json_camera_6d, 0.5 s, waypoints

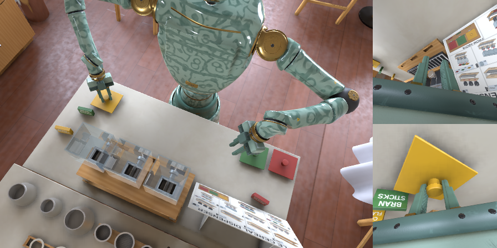R -391 -125 1266, 9 74 67, 92 -31 22, 28. L 179 91 962, -47 46 76, 21 89 -40, 24. Base. Camera 1153, 7 -42 -90
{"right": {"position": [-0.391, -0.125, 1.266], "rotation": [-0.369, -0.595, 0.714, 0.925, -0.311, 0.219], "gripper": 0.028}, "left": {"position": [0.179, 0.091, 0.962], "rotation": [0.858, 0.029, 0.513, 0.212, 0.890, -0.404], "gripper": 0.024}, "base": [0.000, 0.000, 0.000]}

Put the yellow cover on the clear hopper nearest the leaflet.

{"right": {"position": [-0.375, -0.204, 1.099], "rotation": [-0.369, -0.594, 0.714, 0.925, -0.312, 0.218], "gripper": 0.018}, "left": {"position": [0.179, 0.091, 0.962], "rotation": [0.858, 0.029, 0.514, 0.212, 0.890, -0.404], "gripper": 0.024}, "base": [0.000, 0.000, 0.000]}
